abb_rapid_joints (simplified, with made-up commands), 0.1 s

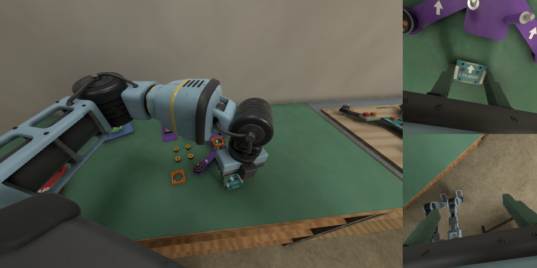R joints 27 122 29 122 129 -90 42, 365 -339 206, 0 0 -100, 0 -100 0, 110. L joints 126 15 -91 106 -86 89 -54, 431 1 17, -1 0 -100, 58 -82 -1, 50. Torso joints 326. Base. Head 19 44. Camera 218 27 381, 68 24 -69, 33 -95 0
T_ROB_R: MoveAbsJ [27.1,121.9,29.4,121.8,128.5,-90.3,41.9], v10, fine, tool0;
T_ROB_R: g_MoveTo 110.0;
T_ROB_L: MoveAbsJ [126.2,14.9,-91.0,105.6,-86.0,89.0,-54.2], v10, fine, tool0;
T_ROB_L: g_MoveTo 49.8;
Set_torso [325.7];
Set_base [0.0,0.0,0.0];
Set_head [19.0,43.6];

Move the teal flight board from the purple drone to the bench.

T_ROB_L: MoveAbsJ [125.8,14.9,-91.3,105.6,-86.5,88.7,-54.2], v30, fine, tool0;
T_ROB_L: g_MoveTo 47.9;
Set_base [-0.1,0.0,0.0];
